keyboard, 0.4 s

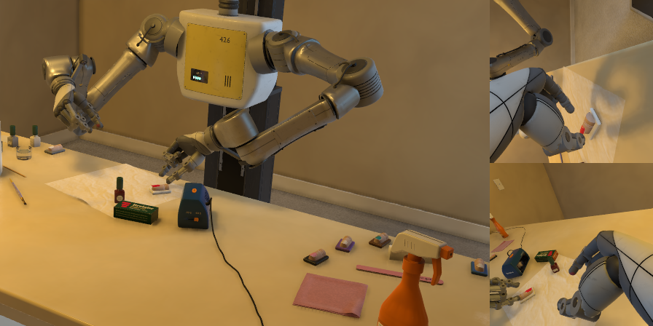R -360 503 1685, 77 59 -23, -29 0 -96, 26, tips 14 21 134, 17 80 135, 7 47 80, -11 43 71. L -149 594 1597, -64 70 -32, 46 0 -89, 22, tips 14 -24 134, 16 -78 136, 7 -47 80, -11 -43 71. Camera 637, 3 32 95, 100 -8 0

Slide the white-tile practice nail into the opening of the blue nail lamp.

L> a1 f20 s1 e1 x1
